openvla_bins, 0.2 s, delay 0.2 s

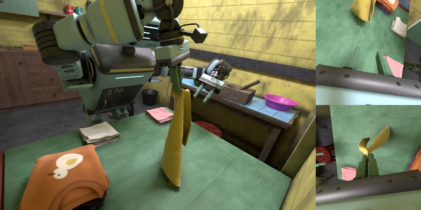R 59 -54 454, 18 89 43, -55 45 -71, 4. L 197 -32 716, -62 73 -28, -76 -48 44, 40. Base. Camera 1203, 12 -91 -41

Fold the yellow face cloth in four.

127 115 128 129 133 130 9 131 129 124 112 138 132 93 128 128 128
